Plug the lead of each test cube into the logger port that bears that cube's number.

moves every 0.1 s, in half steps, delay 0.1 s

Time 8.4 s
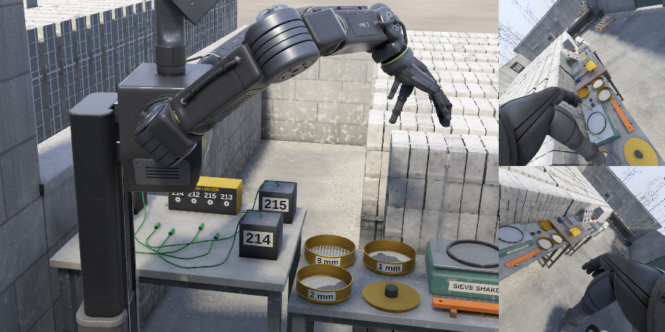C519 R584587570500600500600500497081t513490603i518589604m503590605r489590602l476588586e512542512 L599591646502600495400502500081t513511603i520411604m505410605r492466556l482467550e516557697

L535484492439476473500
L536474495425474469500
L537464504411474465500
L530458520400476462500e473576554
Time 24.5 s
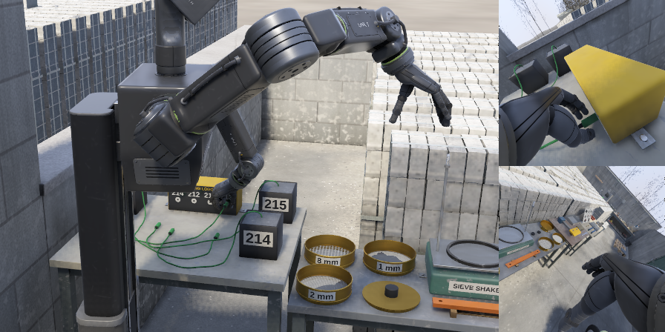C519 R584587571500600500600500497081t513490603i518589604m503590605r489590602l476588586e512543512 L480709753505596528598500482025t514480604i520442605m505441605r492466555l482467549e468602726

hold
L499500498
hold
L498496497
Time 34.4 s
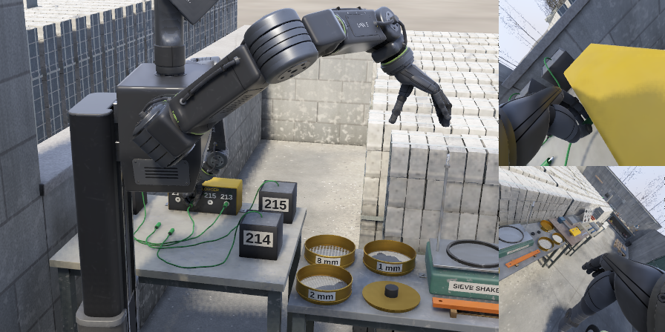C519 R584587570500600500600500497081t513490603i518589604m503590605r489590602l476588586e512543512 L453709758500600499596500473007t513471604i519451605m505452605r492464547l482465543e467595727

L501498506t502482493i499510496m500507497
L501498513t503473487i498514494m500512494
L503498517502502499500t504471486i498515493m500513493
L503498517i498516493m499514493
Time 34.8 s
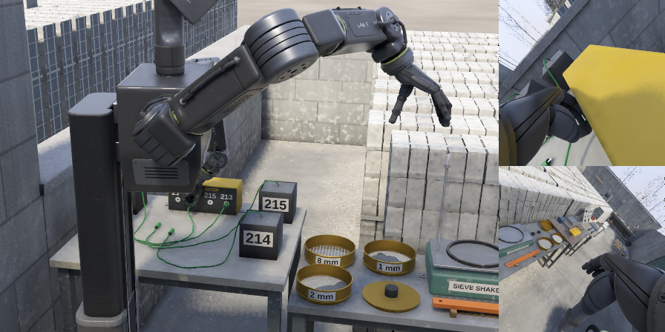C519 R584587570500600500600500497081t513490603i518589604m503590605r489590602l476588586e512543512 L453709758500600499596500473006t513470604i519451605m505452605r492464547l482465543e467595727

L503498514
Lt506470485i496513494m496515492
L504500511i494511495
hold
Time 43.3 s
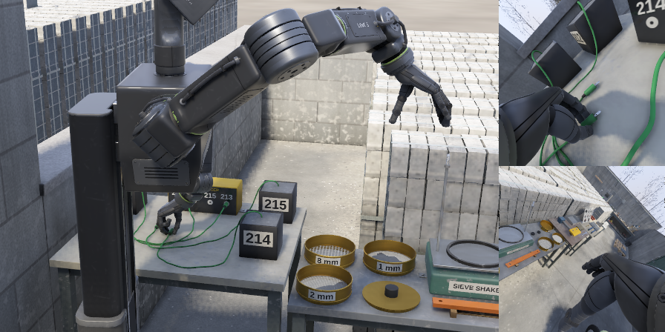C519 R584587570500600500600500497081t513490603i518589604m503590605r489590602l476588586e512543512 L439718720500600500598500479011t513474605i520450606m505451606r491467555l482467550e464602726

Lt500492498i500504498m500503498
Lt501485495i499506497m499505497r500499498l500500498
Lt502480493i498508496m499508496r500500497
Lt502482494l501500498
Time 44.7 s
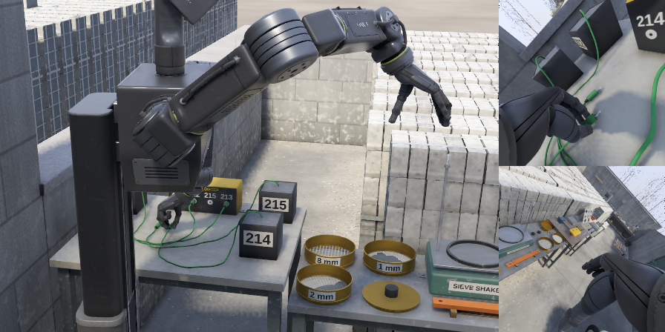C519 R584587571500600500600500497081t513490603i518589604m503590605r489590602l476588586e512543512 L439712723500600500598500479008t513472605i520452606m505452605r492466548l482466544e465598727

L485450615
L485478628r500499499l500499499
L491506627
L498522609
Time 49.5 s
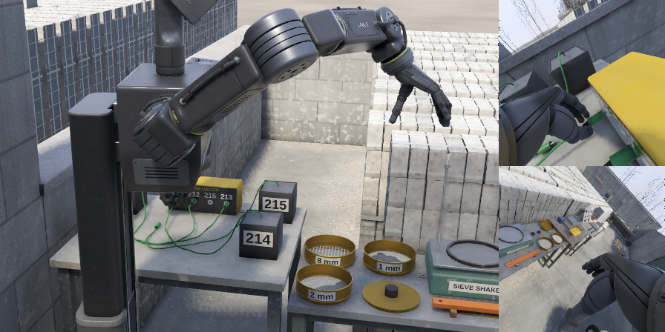C519 R584587570500600500600500497081t513490603i518589604m503590605r489590602l476588586e512543512 L438709758505596527598500482011t513473605i520450606m506450606r492466555l482467549e466596727

L499498498t500495500i500506500m500506500
Lt500500499i500501500m500506500
Lt500495498i499504498m500501498
Lt501488496i498508497m499505497r500500498l500500499
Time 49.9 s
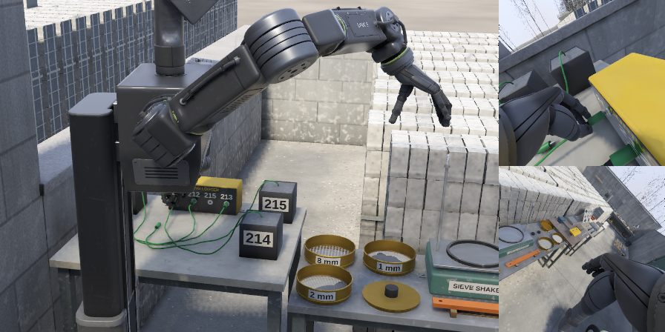C519 R584587570500600500600500497081t513490603i518589604m503590605r489590602l476588586e512543512 L438709757505596528598500481006t513472605i520452606m506456606r492466556l482467550e466596727

Lt501484495i498509497m499506496l500500498
Lr500500497
Ll501500498
Lr500500498l501500498
Lr500500498
hold
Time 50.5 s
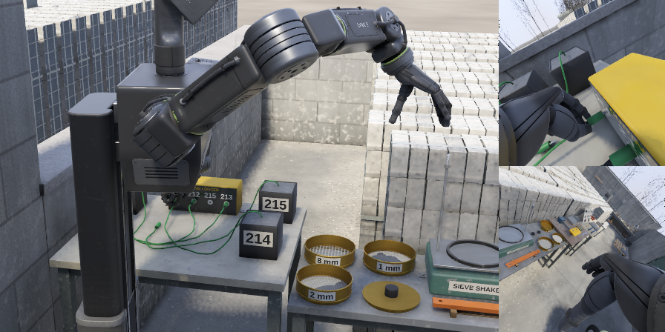C519 R584587570500600500600500497081t513490603i518589604m503590605r489590602l476588586e512543512 L438709758505596528598500482003t512470604i520453606m505456605r492466553l483467547e466596727

L498498501r500500498l500500498
L499498503
L502500508
L503500514r500499498l500499498
L505500520
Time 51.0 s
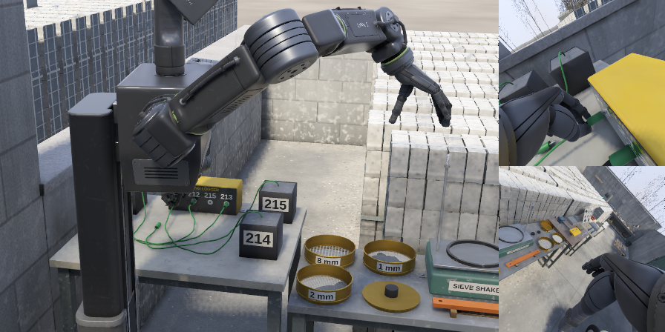C519 R584587570500600500600500497081t513490603i518589604m503590605r489590602l476588586e512543512 L438709758505596528598500482003t511470604i520453606m505456605r492466550l482467545e466596727

L507500524
L509500527
L509500532r499499499l500499499
L508500530
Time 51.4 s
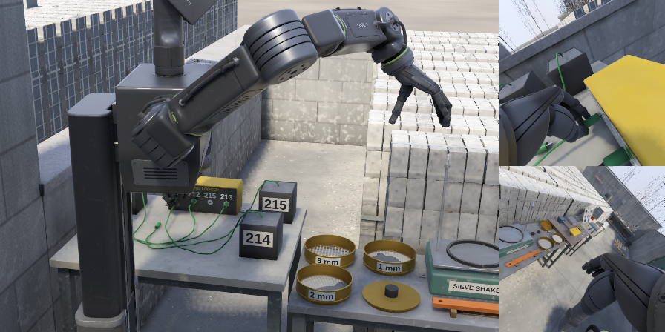C519 R584587569500600500600500497081t513490603i518589604m503590605r489590602l476588586e512543512 L439709760505596528598500482003t506470604i520453606m505456605r492465548l482466543e465596727

hold
hold
hold
hold
hold
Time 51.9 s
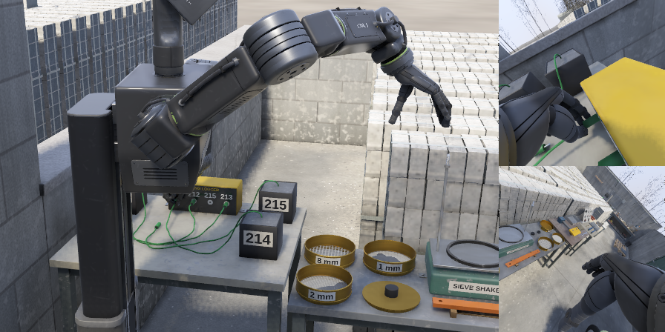C519 R584587569500600500600500497081t513490603i518589604m503590605r489590602l476588586e512543512 L439709761505596527598500482003t505470604i520453606m505455605r491465547l482465542e465597727

L501500506t505493499i499505499m500503499
L497498499t501500500i500501500m500501500
L496498498t500501500i500499500m500499500
Lt500502500i500499500m500498500
L499500498t500502500i500498500m500498500
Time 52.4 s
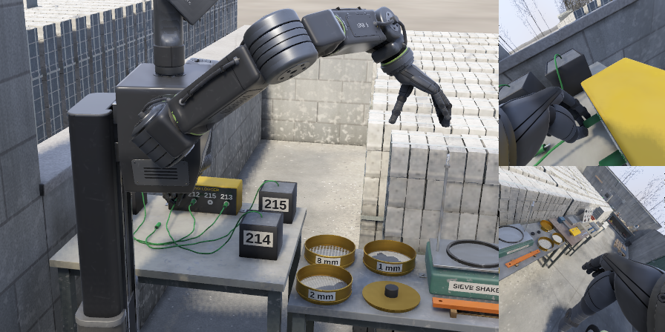C519 R584587570500600500600500497081t513490603i518589604m503590605r489590602l476588586e512543512 L439709761505596528598500482006t504471604i520451607m505455606r491465547l482465542e466596727

Lt500503500i500497500m500497500
Lt504508500i500490499m500489500r500500502l500501503
Lt506506501i500492499m500487500r500501503
Lt506504501i500495499m500491500r500502504l501502505
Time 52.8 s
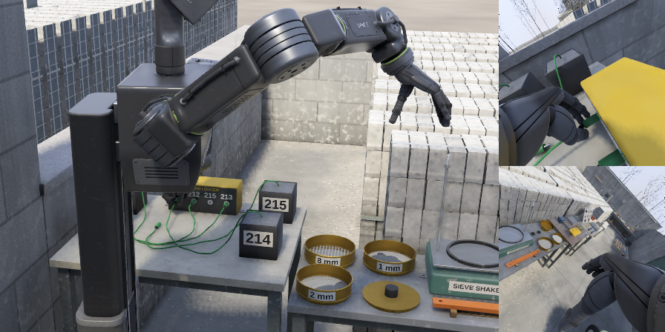C519 R584587570500600500600500497081t513490603i518589604m503590605r489590602l476588586e512543512 L439709761505596528598500481014t505475604i520447606m505450605r491465548l482465543e466596727

Lt504501501m501498500r500501505l500501502
L496488493t503500500i500501500l500500501
L494472481r500499503l500500501
L486460460494500501500r500500502
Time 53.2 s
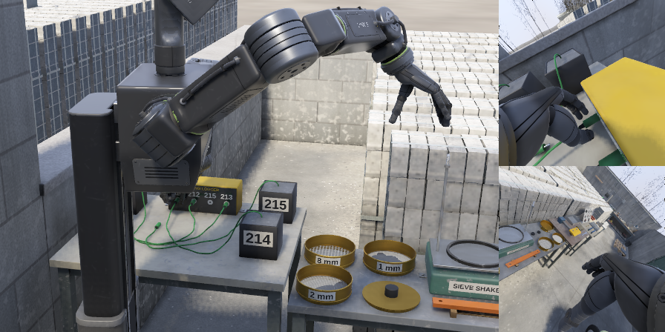C519 R584587570500600500600500497081t513490603i518589604m503590605r489590602l476588586e512543512 L439709761505596528598500482024t511479605i520442605m505442605r491466553l482467547e466596727

L478460432485500502500l500500501
L468470410475502505500l500500501
L460482396467504507500l500500501
L455496392465504508500
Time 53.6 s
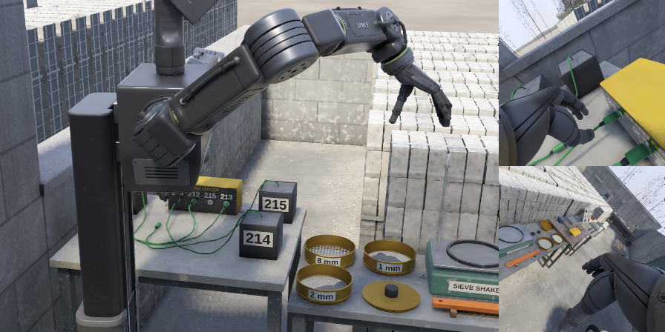C519 R584587570500600500600500497081t513490603i518589604m503590605r489590602l476588586e512543512 L436703751504598521598500481024t512479605i520443606m506442605r491466555l481467548e468589727

L456510394467502507500l501500501
L463522406475502505500
L472530426
L481528451491500500500l500500501
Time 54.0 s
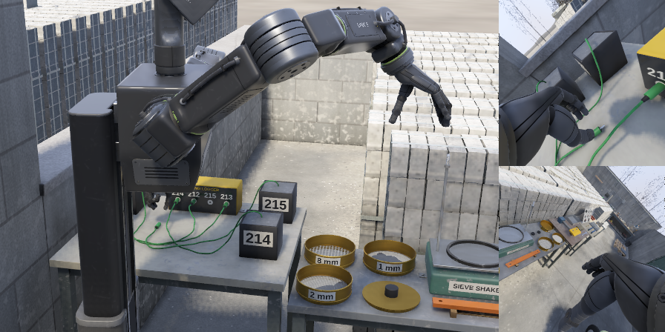C519 R584587570500600500600500497081t513490603i518589604m503590605r489590602l476588586e512543512 L429704734500600504598500479024t512479605i520443606m506442605r491466555l482467549e468589727

L490518474
hold
L497502495500500500500
hold
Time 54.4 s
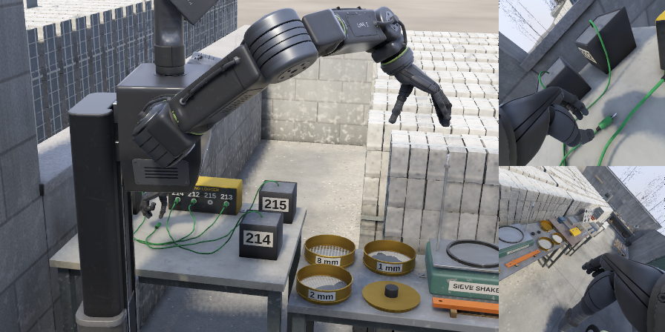C519 R584587570500600500600500497081t513490603i518589604m503590605r489590602l476588586e512543512 L427708728500600500598500479024t512479605i520443606m506442605r491466555l482467550e466593727

hold
hold
hold
L500514512
L503530521
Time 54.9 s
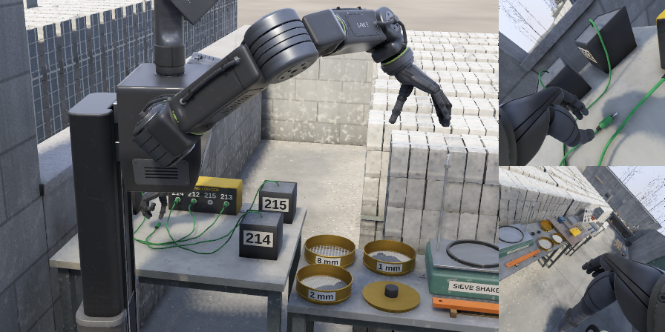C519 R584587570500600500600500497081t513490603i518589604m503590605r489590602l476588586e512543512 L427708728500600500598500479024t512479605i520443606m506442605r491466555l482467550e466593727

L503540521
L502542515t500497500i500504500m500503500
L500538509t500495500i500506500m500505500
L499534503t500495500i500506500m500505500
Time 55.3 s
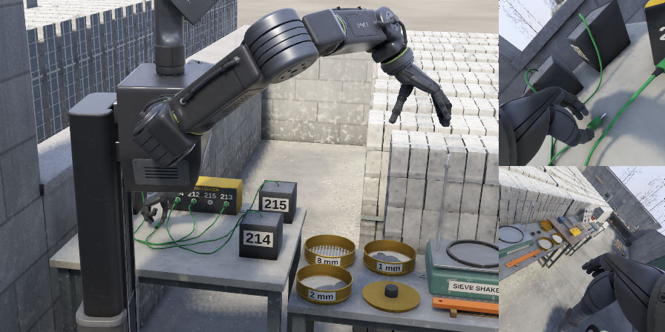C519 R584587570500600500600500497081t513490603i518589604m503590605r489590602l476588586e512543512 L427714731500600500598500479022t512478605i520444606m506443605r491466555l482467550e464598727

L497522499t500495500i500506500m500505500
L499512498t500495500i500506500m500505500
L499504498t500499500i500506500m500505500
Li500502499m500506499
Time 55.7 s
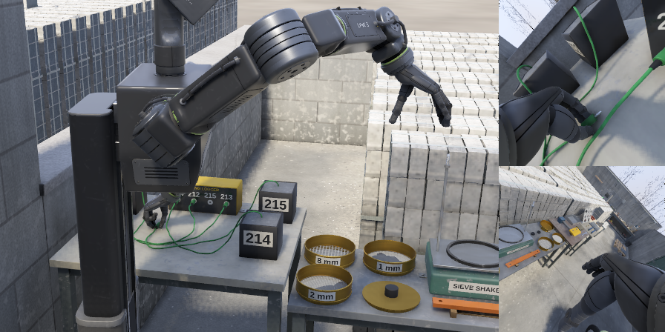C519 R584587570500600500600500497081t513490603i518589604m503590605r489590602l476588586e512543512 L427718731500600500598500479011t513474605i520451606m506450606r491466555l482467550e462602727

Lt500495498i499504498m500502499
Lt501488496i499507497m499503498r500500499l501500499
Lt502482494i498509497m499505497r500500497l501500498
Lt503480494i498510497m499507497
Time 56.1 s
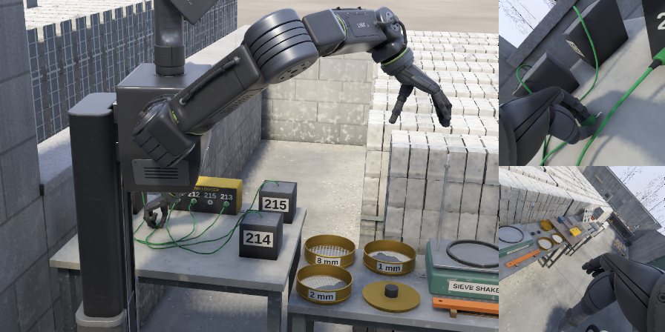C519 R584587570500600500600500497081t513490603i518589604m503590605r489590602l476588586e512543512 L427718731500600500598500479009t512473604i520452605m505452605r491466555l482467550e462602726

Ll500500498
Lt503482494r500500498l500500498
Lm500508496r500500498
hold
Lr500500498l500499498
hold
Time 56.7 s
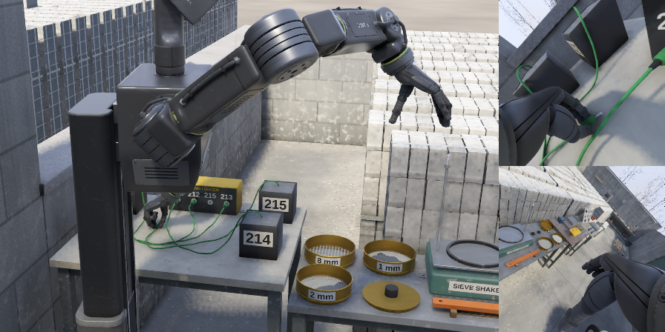C519 R584587570500600500600500497081t513490603i518589604m503590605r489590602l476588586e512543512 L427718731500600500598500479008t512473605i520453606m506452605r492467551l482466546e462602726

L500490500
L503468501r500499498l500499498
L520442507
L546426513
L581432521
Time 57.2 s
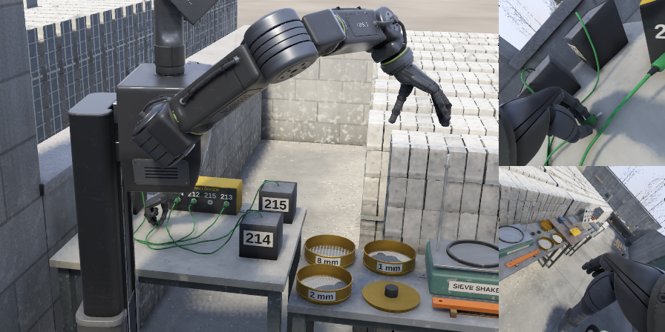C519 R584587570500600500600500497081t513490603i518589604m503590605r489590602l476588586e512543512 L428715732500600500598500479008t512473605i520453606m506452605r492466549l482465544e464598727

L606454529r500499499
L623474534
L630484539
L621498544
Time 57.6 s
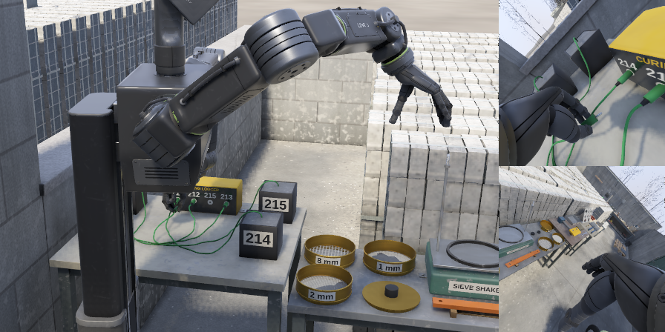C519 R584587570500600500600500497081t513490603i518589604m503590605r489590602l476588586e512543512 L445705737500600500598500479008t512473605i520453606m506452605r492465547l482465543e469588727

L600514551
L572526554
L541526555
L519520542
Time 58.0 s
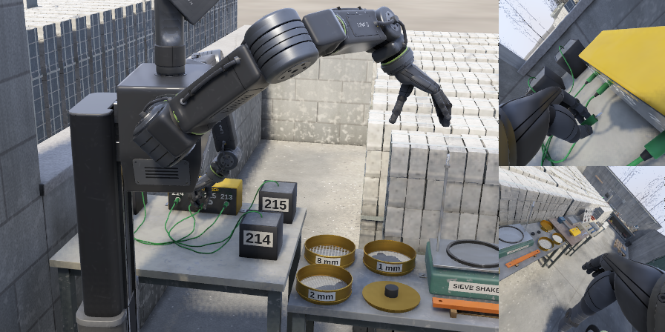C519 R584587570500600500600500497081t513490603i518589604m503590605r489590602l476588586e512543512 L463706745499600499598500479008t512473605i520453606m506452605r492465547l482465543e469591727

L505510525
hold
hold
hold
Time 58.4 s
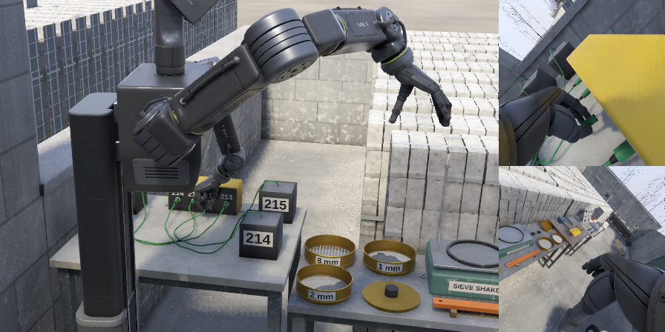C519 R584587570500600500600500497081t513490603i518589604m503590605r489590602l476588586e512543512 L465709751500600499598500479008t512473605i520453606m506452605r492465547l482465543e468596727

hold
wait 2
L497498506
L496498514
L496498518
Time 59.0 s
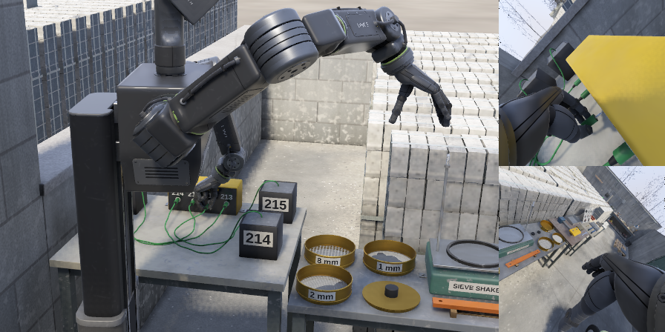C519 R584587570500600500600500497081t513490603i518589604m503590605r489590602l476588586e512543512 L465709751500600500598500479008t512473605i520453606m506452605r492465547l482465543e468596727

L498498517t504482493r500499499
L501498513500496500500
L502498512500492500500
hold
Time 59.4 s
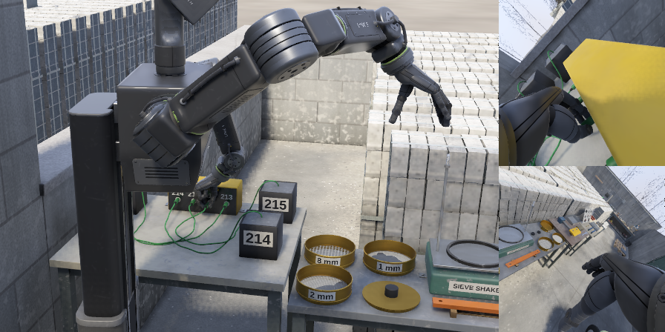C519 R584587570500600500600500497081t513490603i518589604m503590605r489590602l476588586e512543512 L465709754500600500598500479008t513472604i521453606m506452605r492464547l482465543e468597727

hold
hold
hold
L501498506502494499500t505478492i497511495m499509495
L505498513502490499500t506469485i496516492m498514492r500500501
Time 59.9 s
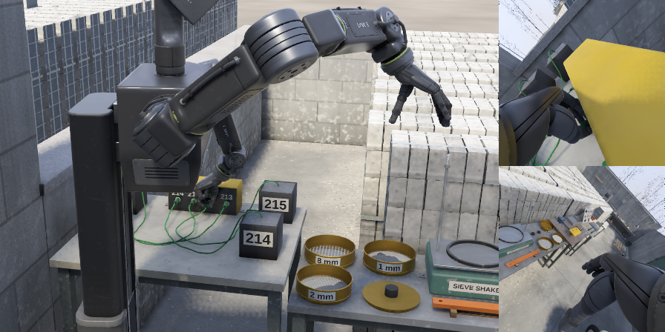C519 R584587570500600500600500497081t513490603i518589604m503590605r489590602l476588586e512543512 L466709755500600500598500482008t512472604i520453606m506452605r492464547l482465543e468598727

L505498518t507468484i496517492
L503498517500494500500t507467483m499514492
Lr499500500
hold
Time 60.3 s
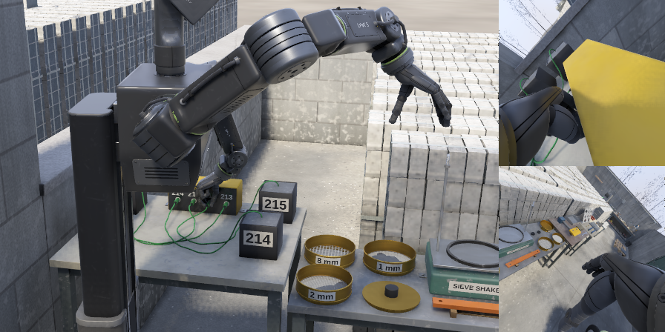C519 R584587570500600500600500497081t513490603i518589604m503590605r489590602l476588586e512543512 L466709757500600500599500487007t511472604i520453606m503452605r492464547l482465543e468599727

hold
hold
hold
L499498503t507475489i496513494m501512494
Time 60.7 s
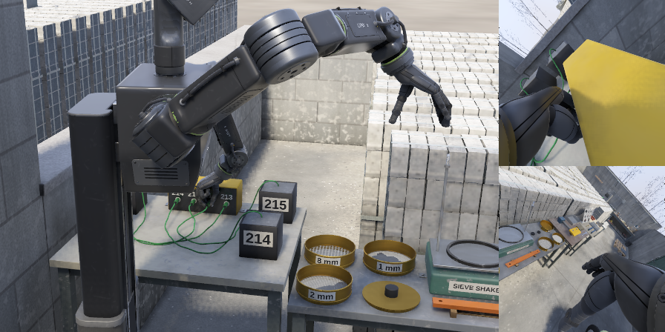C519 R584587570500600500600500497081t513490603i518589604m503590605r489590602l476588586e512543512 L466709757500600499599500488006t510472604i521454606m503452605r491464547l482465543e468600727

L498498497t502491498i499504499m501504499
Lt500501500i501500500m500499500
L497498495503502501500t500501500i501499500
L497500490511502499500t500501499i500498499m499498499
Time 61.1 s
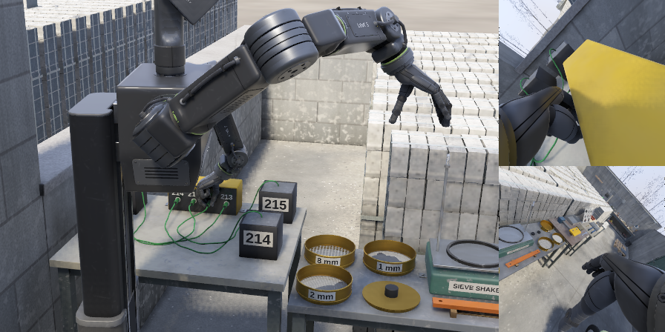C519 R584587570500600500600500497081t513490603i518589604m503590605r489590602l476588586e512543512 L466709757500600500599500488009t510473605i521452606m504451605r491464547l482465543e468599727

L495500482521504497500t500501500i500498500m499498500
L493500476529506495500t500504500i500493500m500494500r500501501l500501501
L494500473534506495500t501504500m501496500r500501504l500500502
L494500473533506493500t502502500i499496500m502497500r500501503l500501503
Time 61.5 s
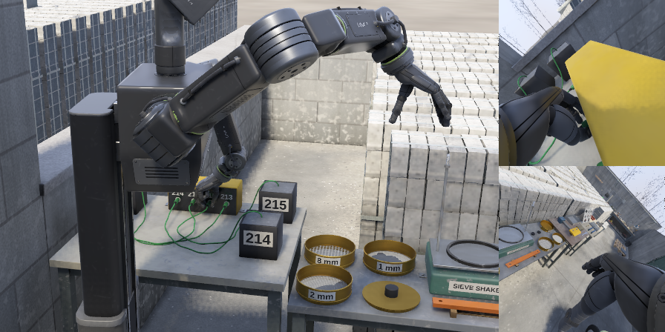C519 R584587570500600500600500497081t513490603i518589604m503590605r489590602l476588586e512543512 L466709756501600510599500485015t510476604i521449606m503448605r491464548l481465543e468597727

L496502477529506495500t502495500i499505499m502502500r500501507l501502506
L497502483520504495500t501494500m502504500
L498500492t501494500i500506500
Lt500495500i500504500m500504500
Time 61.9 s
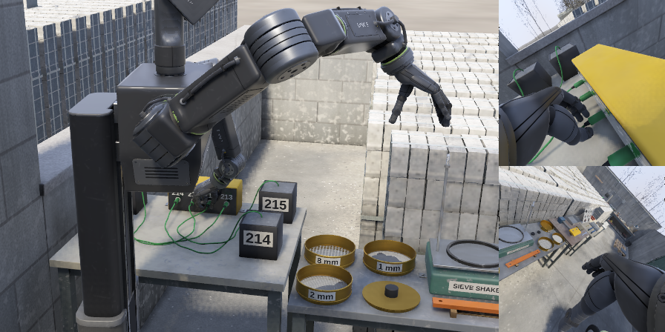C519 R584587570500600500600500497081t513490603i518589604m503590605r489590602l476588586e512543512 L466709753504597525598500482016t512476604i520448605m505446605r491466553l482467548e468597727

L499498498t500496500i500505500m500504500
Lt500496500i499500500m500504500
Lt500501500i500499500m500504501
Lm500504500
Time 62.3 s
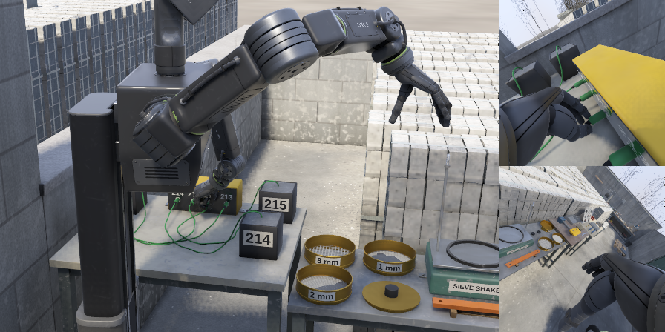C519 R584587570500600500600500497081t513490603i518589604m503590605r489590602l476588586e512543512 L466709752505596528598500482006t512471605i520452606m505452605r491466556l482467550e468597727

Lm500505500
Lm500506500
Lm500505500
Lt500496499i499503499m500501499
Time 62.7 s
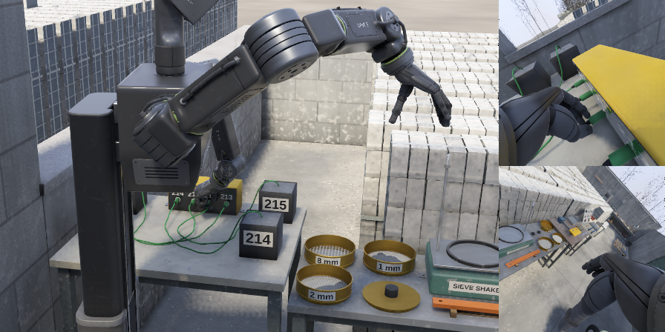C519 R584587570500600500600500497081t513490603i518589604m503590605r489590602l476588586e512543512 L466709752505596528598500482006t512472605i520451606m506457606r491466556l482467550e468597727

Lt501491498i499505499m499503498r500500499l500500499
L498500501t501492498r500500497l501500498
L499500503
L500500509t501493498l501500498
